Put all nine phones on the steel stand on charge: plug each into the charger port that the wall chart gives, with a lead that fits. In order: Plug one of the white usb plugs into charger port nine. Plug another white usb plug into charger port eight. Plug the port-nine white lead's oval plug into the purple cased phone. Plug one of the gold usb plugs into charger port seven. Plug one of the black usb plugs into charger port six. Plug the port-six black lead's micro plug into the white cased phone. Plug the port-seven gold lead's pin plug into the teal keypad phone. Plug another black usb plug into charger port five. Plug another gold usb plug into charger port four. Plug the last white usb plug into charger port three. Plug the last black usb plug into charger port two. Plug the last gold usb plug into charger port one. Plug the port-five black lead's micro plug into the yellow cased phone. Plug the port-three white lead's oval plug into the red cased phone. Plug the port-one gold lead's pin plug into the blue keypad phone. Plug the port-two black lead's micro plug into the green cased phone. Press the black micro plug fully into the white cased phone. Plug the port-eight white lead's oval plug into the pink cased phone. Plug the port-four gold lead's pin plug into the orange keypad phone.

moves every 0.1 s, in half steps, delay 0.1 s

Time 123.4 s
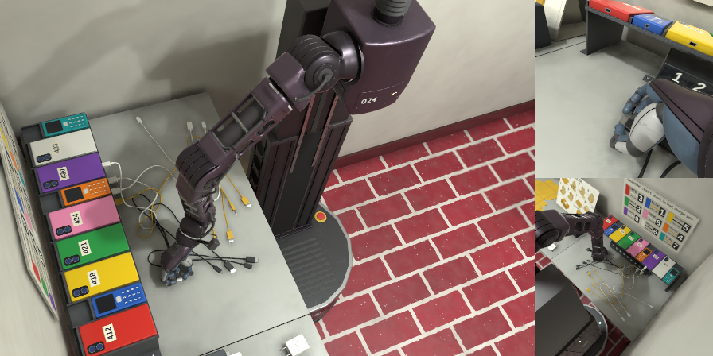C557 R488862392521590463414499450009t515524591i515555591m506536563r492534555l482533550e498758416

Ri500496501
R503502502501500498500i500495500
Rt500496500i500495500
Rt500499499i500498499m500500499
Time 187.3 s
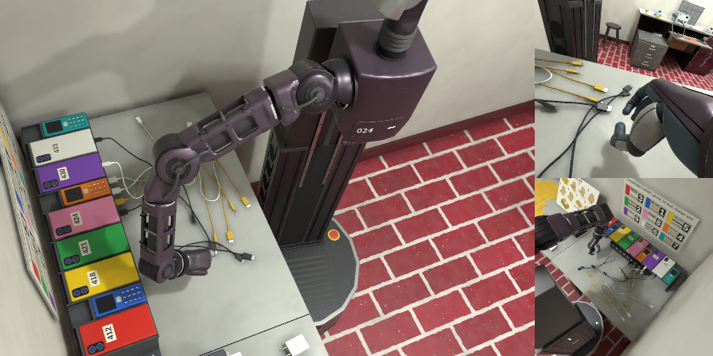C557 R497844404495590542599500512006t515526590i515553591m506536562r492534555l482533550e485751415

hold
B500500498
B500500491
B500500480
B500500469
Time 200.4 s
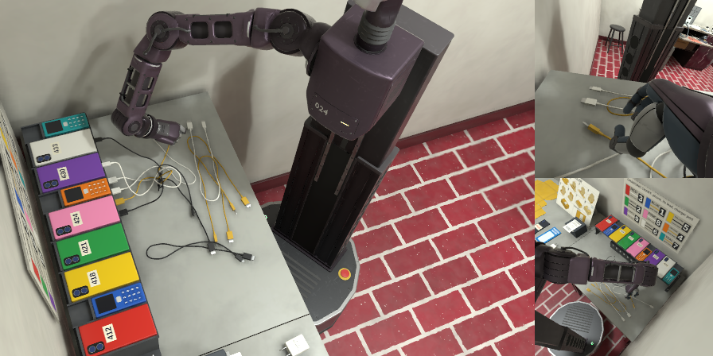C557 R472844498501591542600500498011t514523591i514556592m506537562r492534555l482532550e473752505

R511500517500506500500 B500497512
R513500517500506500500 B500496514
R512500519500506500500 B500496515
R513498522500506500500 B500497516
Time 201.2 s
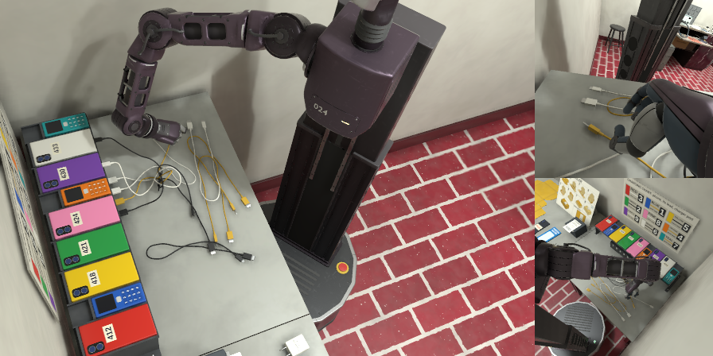C557 R473844498501591542600500498011t514523591i514556592m506537562r492534555l482532550e469749503

R518498528500510500500 B500495521
R519498529500510500500 B500495522
R520498531500510500500 B500495523
R520498531500510500500 B500494524
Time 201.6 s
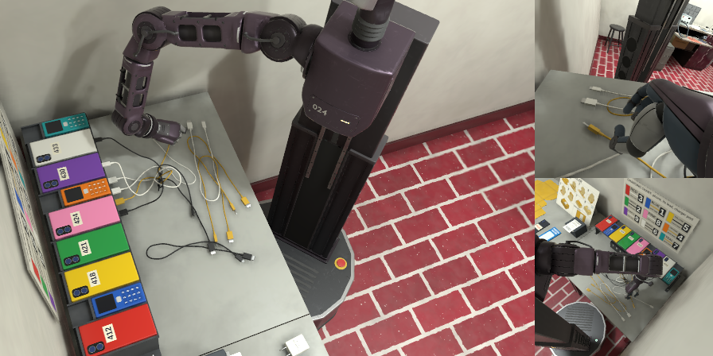C557 R473844498501591542600500497011t514523591i514556592m506537562r492534555l482532550e466747500

R519500531500510500500 B500494524
R519500532500510500500 B500495524
R520498533500510500500 B500495524
R522498533500510500500 B500494524
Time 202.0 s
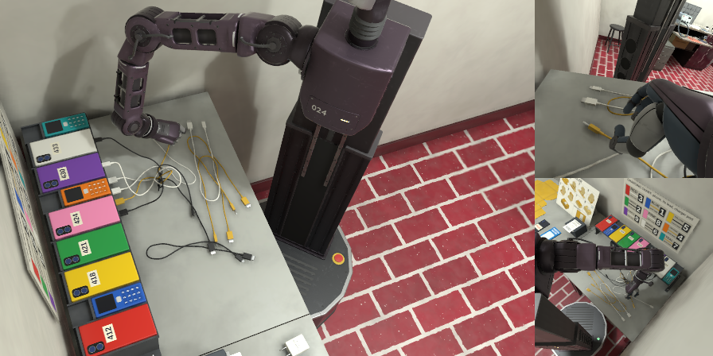C557 R473844498501591542600500498011t514523591i514556592m506537562r492534555l482532550e463745497

R520498532500510500500 B500494524
R520500531501510498500 B500495524
R520498531500510500500 B500495524
R520498530500510500500 B500495523
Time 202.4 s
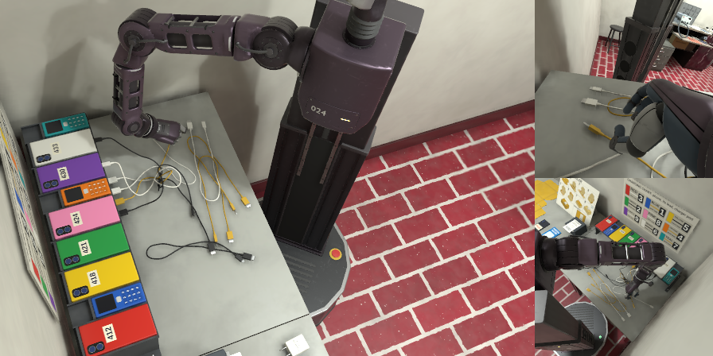C557 R473844498501591542600500498011t514523591i514556592m506537562r492534555l482532550e460743492

R518498529500510500500 B500495522
R518500529500510500500 B500495522
R518498528500510500500 B500495522
R519498527500508500500 B500495521
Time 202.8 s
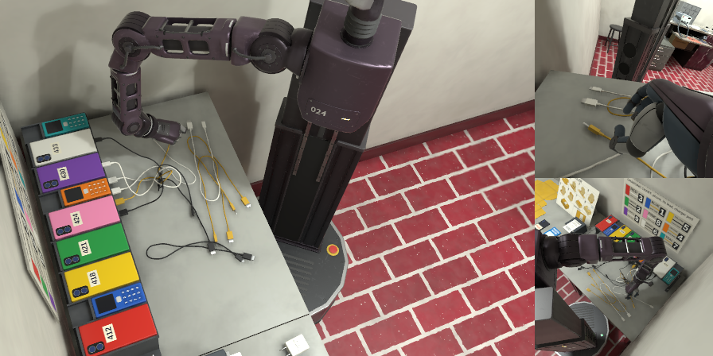C557 R473844498501591542600500497011t514523591i514556592m506537562r492534555l482532550e457741487

R517498526500508500500 B500495520
R515500525500508500500 B500495518
R515500522500508500500 B500496517
R514498520500506500500 B500497516
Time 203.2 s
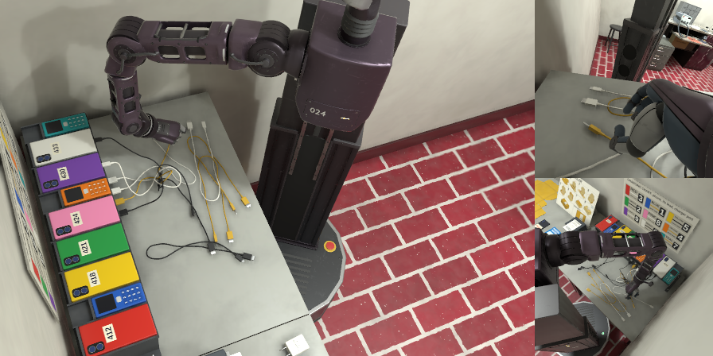C557 R472844498501591542600500497011t514523591i514556592m506537562r492534555l482532550e455740482

R514498520500506500500 B500497515
R513498518500506500500 B500497514
R510500516500506500500 B500497512
R510500513 B500497510
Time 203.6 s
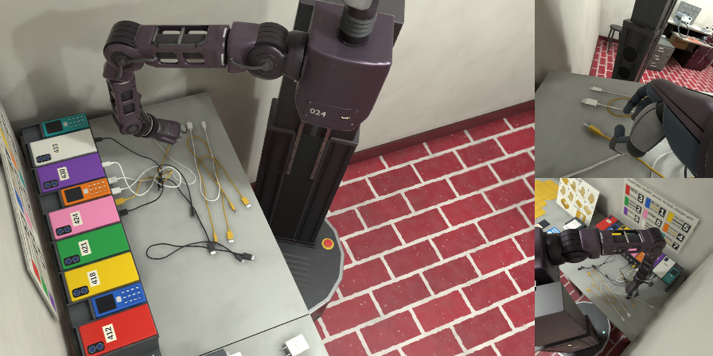C557 R473844498501591542600500498011t514523591i514556592m506537562r492534555l482532550e454740478

R508498512500504500500 B500498509
R508498509 B500498508
R507498505 B500499506
R505500503500502500500 B500499504
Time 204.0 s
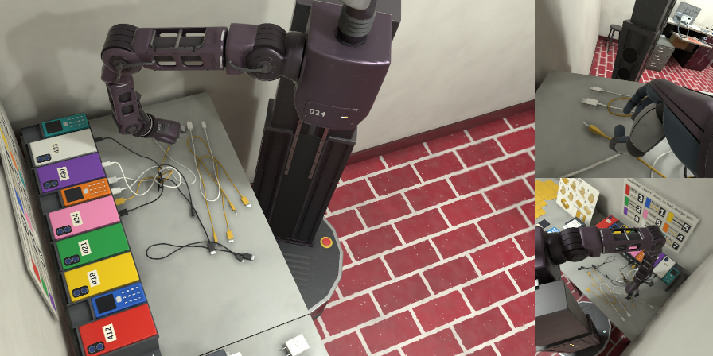C557 R473844498501591542600500498011t514523591i514556592m506537562r492534555l482532550e453740476

B500499503
R503498500
hold
hold
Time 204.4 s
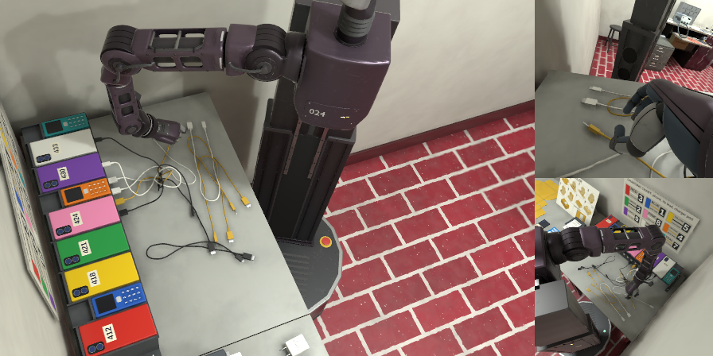C557 R473844498501591542600500498011t514523591i514556592m506537562r492534555l482532550e452740475

R503500500t500501500i500498500
R502508514t500502499i500498499
R501520528500502500500t501507497i501493497m500500498r500500499l500501499
R502538536t500502499i500497499m499500500r500500501l500501500
R502552536501502502500t501506498i501494498m500500498r500500498l500500499e519558515
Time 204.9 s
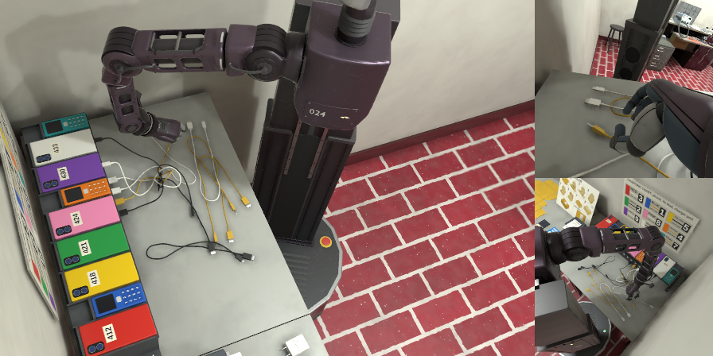C557 R473846501502591542600500497007t514525590i515553591m506537562r492534555l482533550e453742475

R504554526501502502500t500499501i500500501m500500501r500500501l500500501e521558518
R503546516t500498501i500503501e521552518
R502536506i499504502r500500501
R503528503t500498501
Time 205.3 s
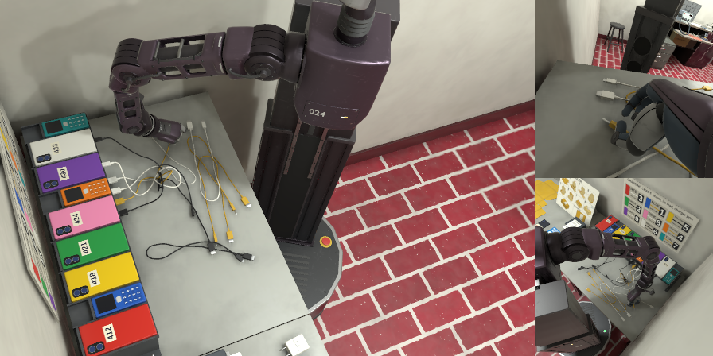C557 R473857507502591542600500496004t515527589i515551591m506537562r492534555l482533550e457753478

R502520499
R502512499
R502506499
hold
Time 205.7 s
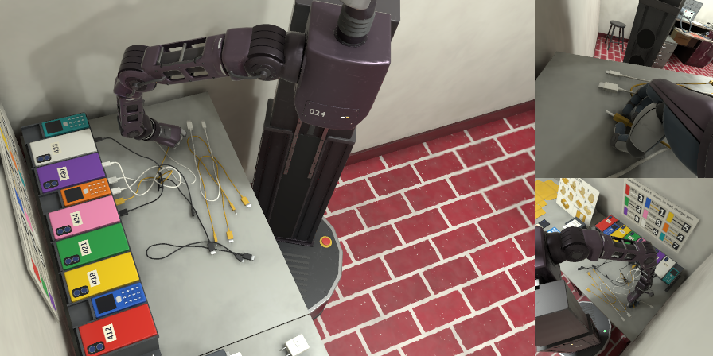C557 R473861507502591542600500496007t515525590i515553592m506537562r492534556l482533550e459758479

hold
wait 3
R500500497i500501500
hold
hold
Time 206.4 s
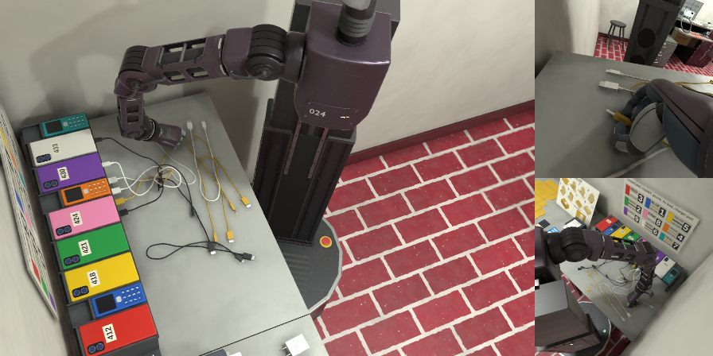C557 R473862507502591542600500496007t515525590i515553592m506537562r492534556l482533550e459759479

hold
Rt500504500i501496500
hold
Ri500495500
Ri500495500
Rt499502500i500495500
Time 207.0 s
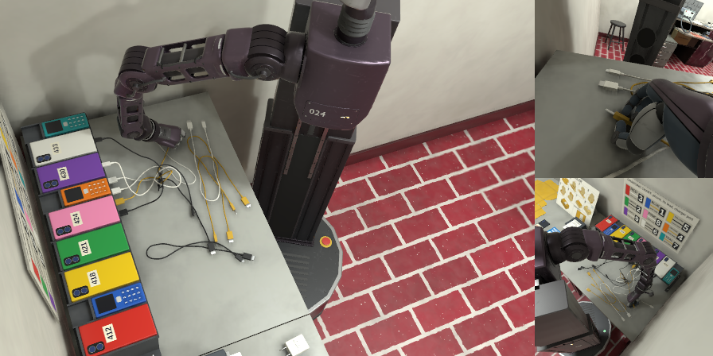C557 R472862507502591542600500496002t515529590i516550592m506537562r492534556l482533550e460759479

Rt500498500i500499500
Rt500503498i501496498m500500499r500500499l501500499
Rt501509495i502492494m500500497r500500497l500500498
R502498499t502513492i503488492l501500498
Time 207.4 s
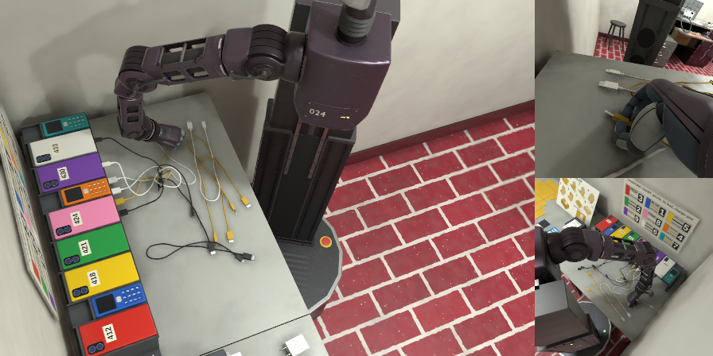C557 R473862507502591542600500496001t515528590i515547592m506537562r492534555l482533550e459759479

R503490500t501508496i501494496m500500497l501500498e498492510
R503482500t500506498i500496499m500500497r500500498l501500498e494482511
R502472499t500506498r500500498e488472508
R502462496m500500497r500500498l500500498e484462506
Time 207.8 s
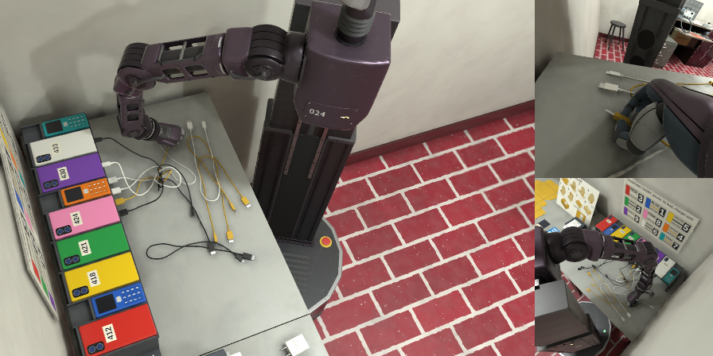C557 R473860508502591542600500496000t515530590i516546590m506537558r492534553l483533547e459757480

R500450497i501495498r500500498l500500498e481450503
R502442499
R503440497t501507497i501494497m500500498r500500498l500500498
R503448497
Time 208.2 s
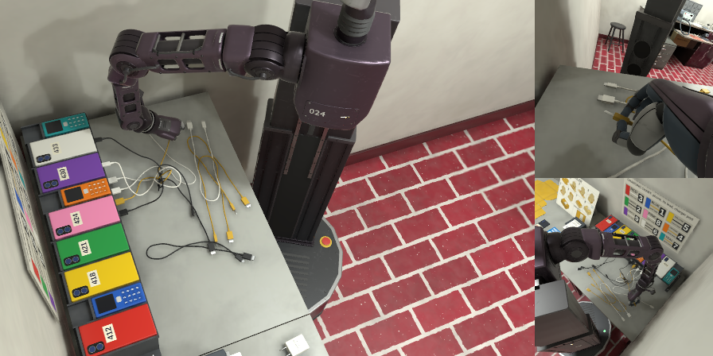C557 R472851507501591542600500496000t514530590i516546591m506537555r492533550l482533545e455747481

R502468499m500500498r500501498l500501499
Rm500501498l500501499
hold
Rr500501499l500501499
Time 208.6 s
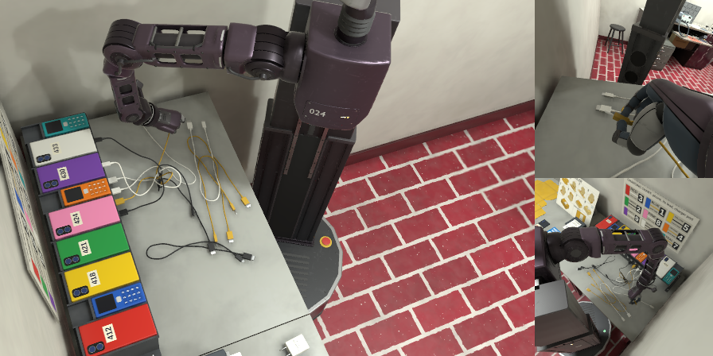C557 R473844507501591542600500496000t515530590i516546591m506537553r492534548l482534544e453740479

hold
R498498501500496500500
R492498509500488500500
R483498517500478500500t502507497r499501500
R477498523499468498500
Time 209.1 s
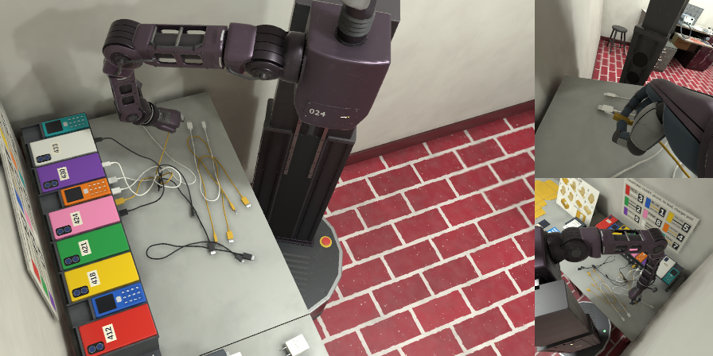C557 R472844508500591542600500499000t515530590i516546591m506538552r492535547l482535543e453740479

R474496525499462498500
R474496525500462500500
R473496524500462500500
R473494524500462500500
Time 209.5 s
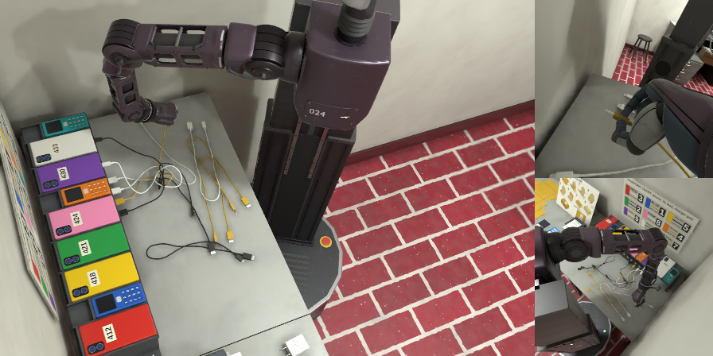C557 R466843514491591540597499524000t515530590i516546591m506538552r491536547l482535543e453740479

R473494521500462500500
R475494520499464498500
R473494518499462498500
R473494518500462500500
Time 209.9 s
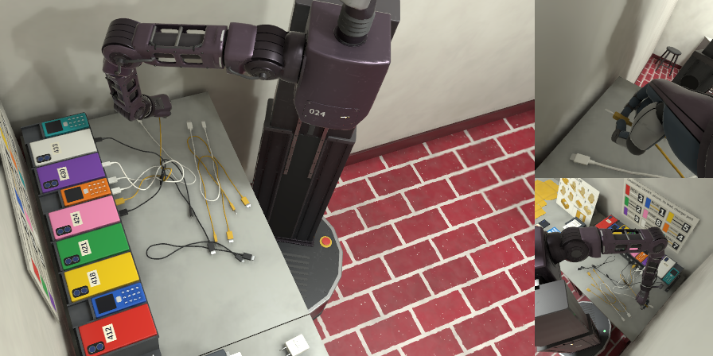C557 R460843518482592536587499549000t515530590i516546591m506538552r491536547l482535543e453739479

R473494515500462500500
R474494512500462500500
R475492511500462500500
R475492508499462498500
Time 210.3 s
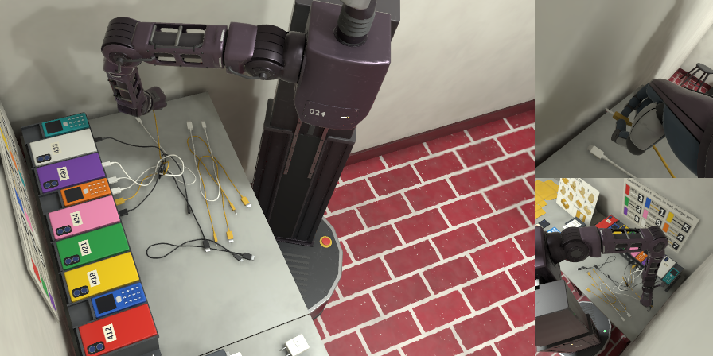C557 R453842521473592529571498571000t516530590i516546591m506538552r491536547l482535543e452738479

R474492507499462498500
R474494504500462500500
R476494503500462500500
R476492500500464500500
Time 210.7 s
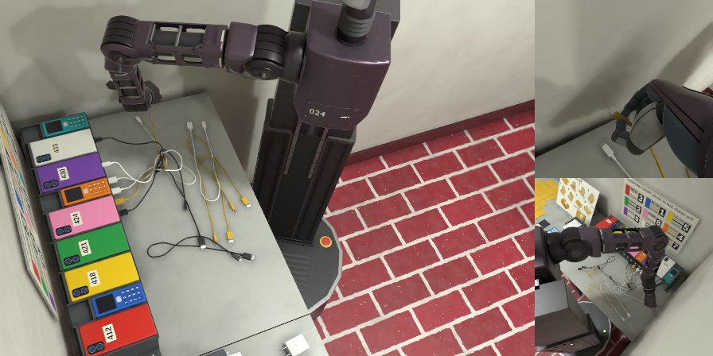C557 R448840523467592520549498587000t516530590i516546591m506538552r491536547l482535543e452737479

R476492497499464498500
R478494493499462498500
R478494490499462498500
R480494486500462500500
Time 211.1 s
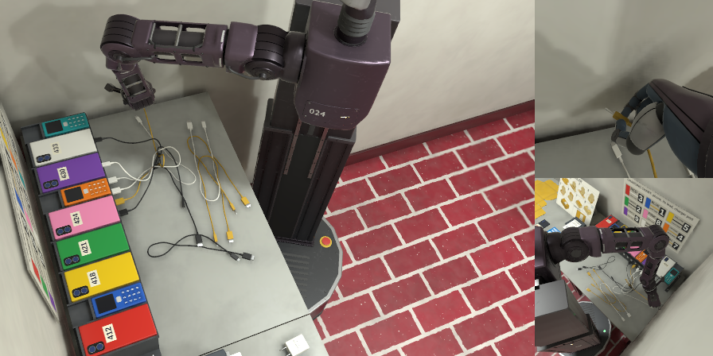C557 R442839522464593510525499597000t516530590i516546591m506538552r491536547l482535543e452736479

R480494483500462500500
R480494480499462498500
R482494476499462498500
R481494472499462498500
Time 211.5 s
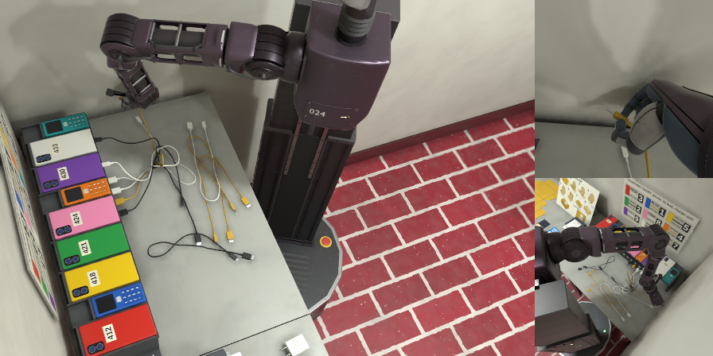C557 R438838519464593500498499600000t516530590i516546591m506538552r491536547l482535543e452735479

R482496470500466500500
R486496472500472500500
R489498472497480500500
R489498472
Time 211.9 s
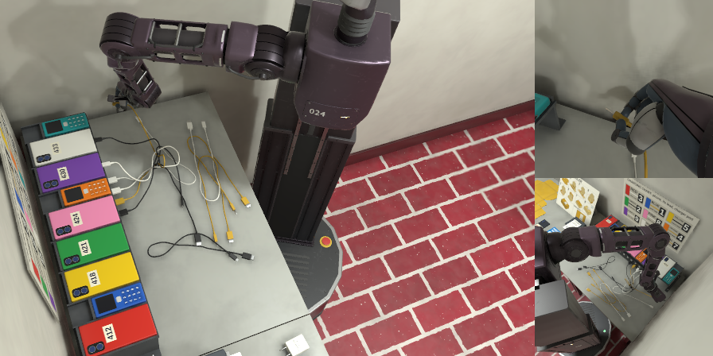C557 R434838513466594491474499596000t516530590i516546591m506538552r491536547l482535543e452734479

R493498477
hold
hold
hold
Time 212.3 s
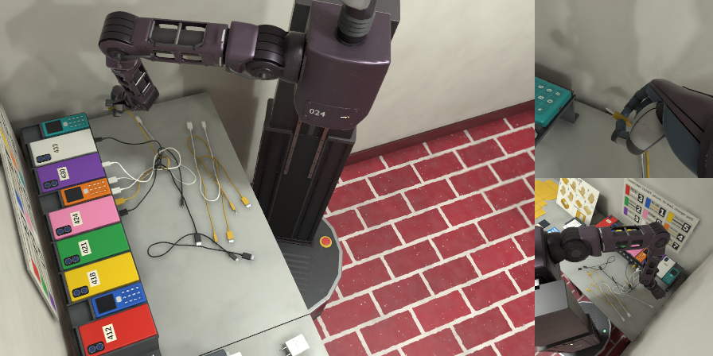C557 R432838509466593489470500595000t516530590i516546591m506538552r491536547l482535543e452733478

hold
R502498499
R498500494502498499500
R491502484503494495500
R485502473504490489500
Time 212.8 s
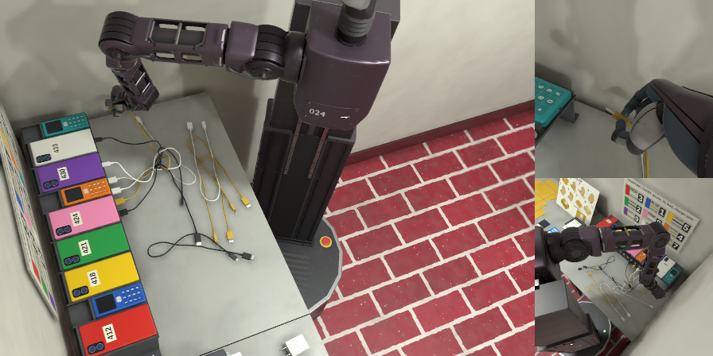C557 R432838509467594489469500595000t516530590i516546591m506538552r491536547l482535543e452733478

R478502469505488485500
R475502471507488483500
R475500477505490488500
R478500484503494492500
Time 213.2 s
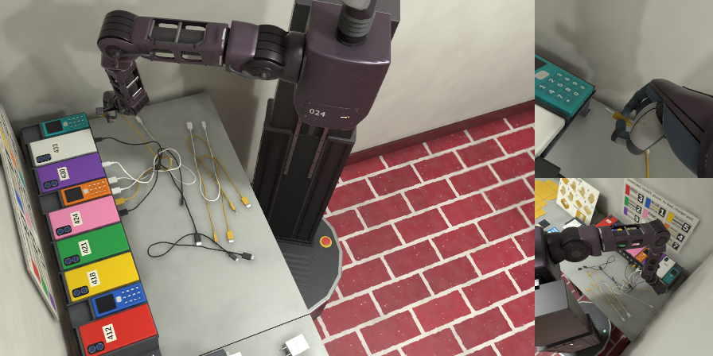C557 R428839503477597490462500593000t516530590i516546591m506538552r491536547l482535543e451732477

R484500490
R492498494
hold
R500498497t500507496i501495498
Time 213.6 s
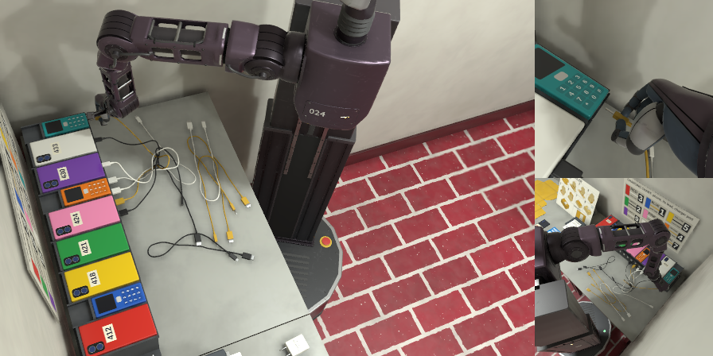C557 R424839501481598491460500592000t516530590i516546591m506538552r491536547l482535543e451731477

hold
hold
hold
hold
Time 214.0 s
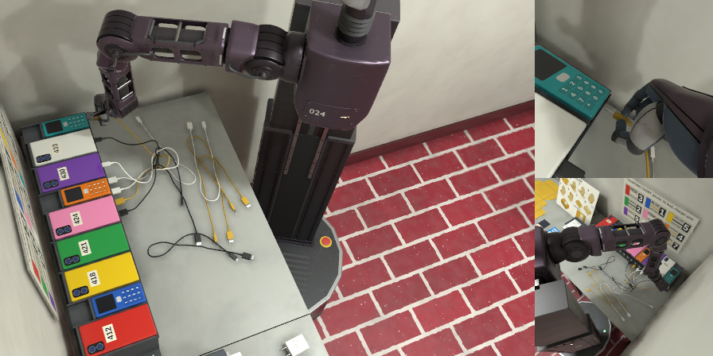C557 R424839501481598491460500592000t516530590i516546591m506538552r491536547l482535543e451731477

R502498499498496504500
R499496498498492507500
R496496498
R495498497
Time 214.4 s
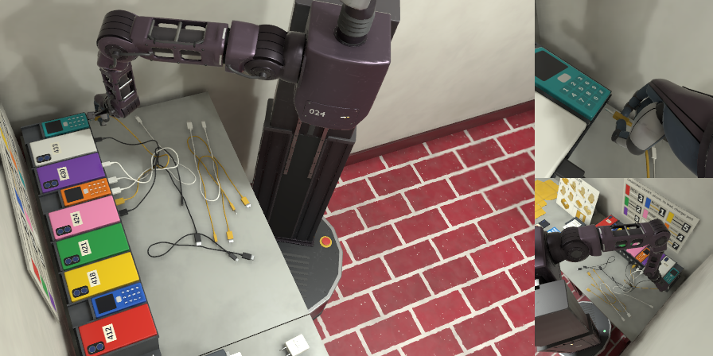C557 R423839501479597490457500590000t515530590i516546592m506538552r491536547l482535543e451731477

R495498494
R496498495
R496498495
R497500497
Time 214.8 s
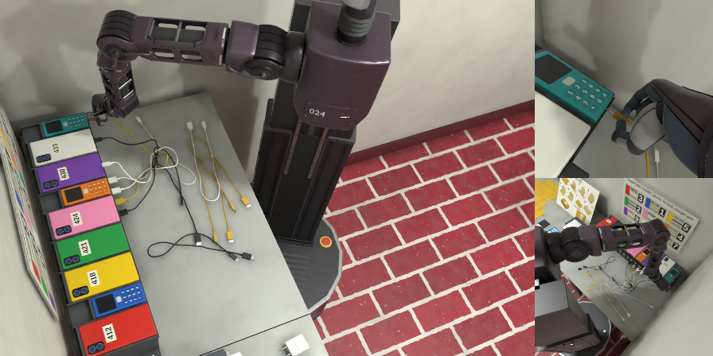C557 R422838500478597490457500590000t515530590i516546592m506538552r491536547l482535543e451731477

R497500497t501508496i501494497
Rt501509495i501492496
Rt502510494i502491495
Rt502512493i502490494
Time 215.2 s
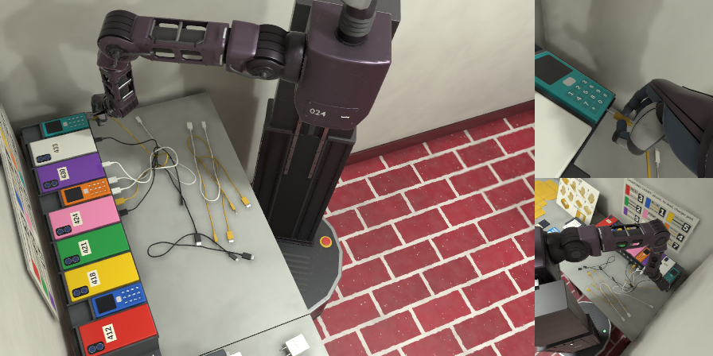C557 R422838500478597490457500590000t515530590i516546591m506538552r491536547l482535543e451731477

Rt502513492i502489493
Rt502514491i501487492
R504498499t501510494i500491495r500501499
R508498501t501507496i500495498
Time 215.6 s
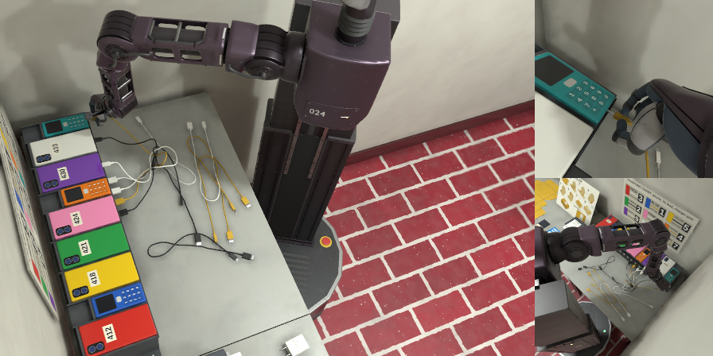C557 R421838500478597489457500590000t515530590i517546591m506538552r491536547l482535543e451731477

R514498504
R515498505
R515498505
R511498504
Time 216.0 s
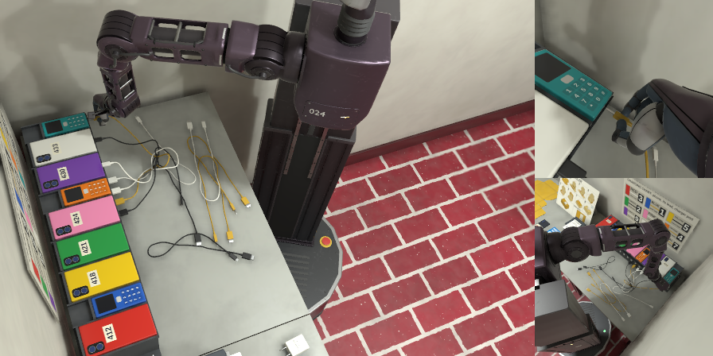C557 R423838501478597489457500590000t515530590i516546592m506538552r491536547l482535543e451731477

hold
R504500499
hold
hold
R502498499
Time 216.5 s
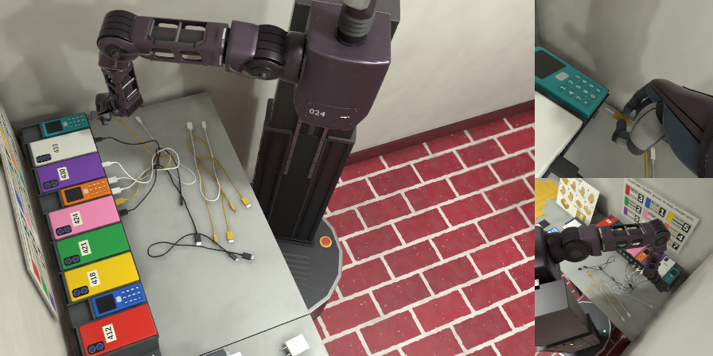C557 R424838501478597490457500590000t515530590i516546592m506538552r491536547l482535543e451731477

R500496497
R495494494501498502500
R492496491
R491496492
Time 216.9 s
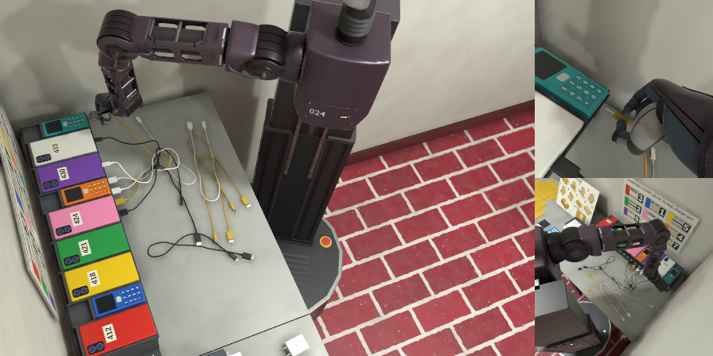C557 R424838501478597490456500590000t515530590i516546592m506538552r491536547l482535543e451731477

R493498495
R495498497
R495498497
R496498495
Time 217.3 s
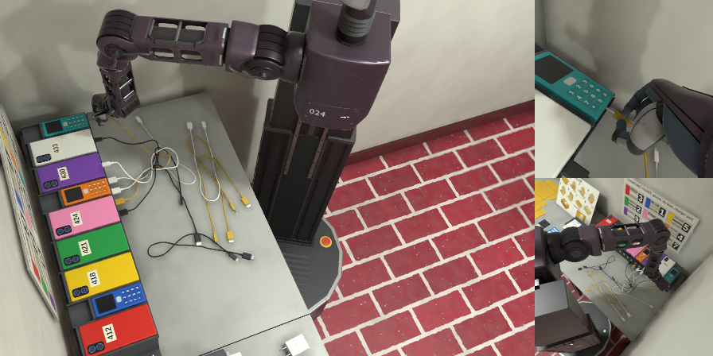C557 R422838500478597490456499590000t515530590i516546592m506538552r491536547l482535543e451731477

R496498495t502508496i501493497
Rt502509495i501492496
Rt503511494i502490495
Rt503512493i502489494
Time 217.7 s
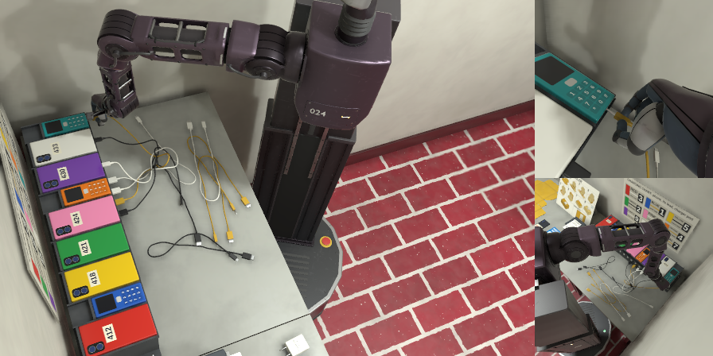C557 R422838500478597490456499590000t514530590i515546592m506538552r491536547l482535543e451731477

Rt503514492i503488493
Ri503488492
R502498499
R506498500
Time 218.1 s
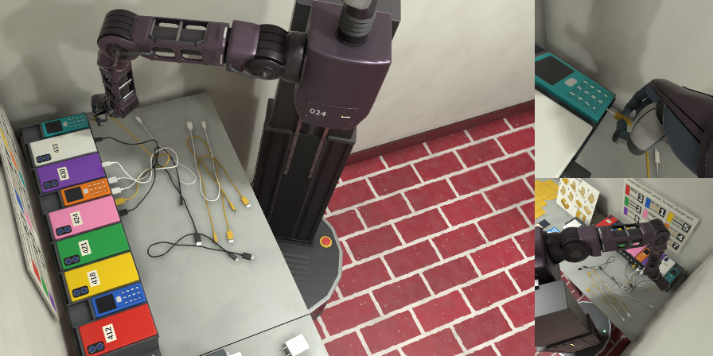C557 R422838500478597490456499590000t514530590i516546592m506538552r491536547l482535543e451731477

R507500502
Rt502511494i502491495
R501498502t501506497i501495498
R497498497
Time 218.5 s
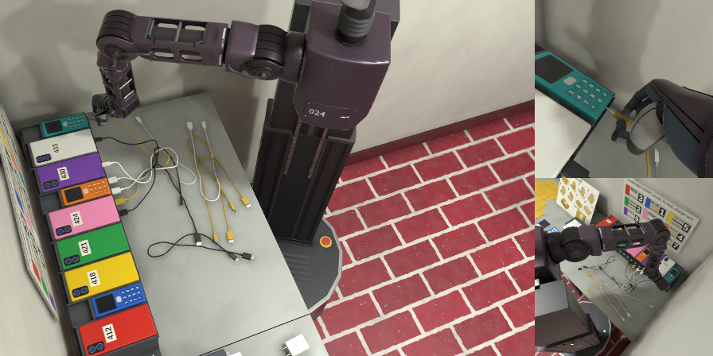C557 R422838500477597490456499590000t516530590i516546591m506538552r491536547l482535543e451731477

R495498497
R496498495
R496498495t501508495i501493496
Rt502510495i502492495
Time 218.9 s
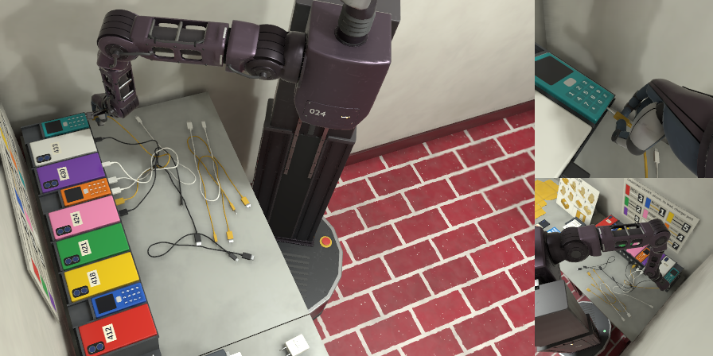C557 R422838500478597490456499590000t515530590i516546592m506538552r491536547l482535543e451731477

Rt502511494i502491494
Rt502512493i502490494
Rt502514492i501488492
Ri501487492
